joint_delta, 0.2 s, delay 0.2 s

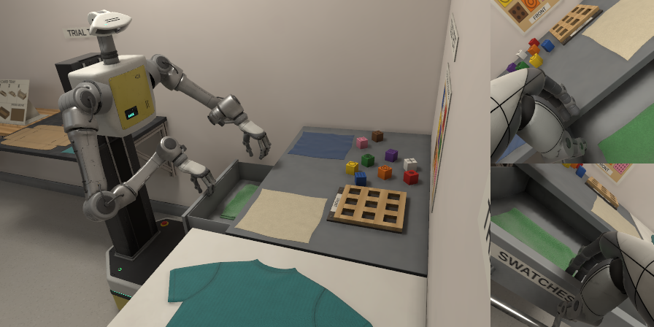R joints 20 30 -70 129 -15 -95 76, 446 -71 748, 11 0 -99, 99 1 11, 39, tips 14 25 134, 25 80 136, 7 80 136, -12 80 132. L joints 36 32 -47 119 18 -91 58, 610 107 841, 2 -1 -100, -99 11 -2, 35, tips 14 -25 134, 24 -76 135, 6 -76 135, -11 -76 131. Torso joints 676. Base. Camera 1200 -1124 1528, -41 78 -47, 91 41 -11

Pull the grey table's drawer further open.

R486500486511476493502483t500500500i499492499m500492498r500494499 L500500500501500499500499t499500500m500500500 B500500500
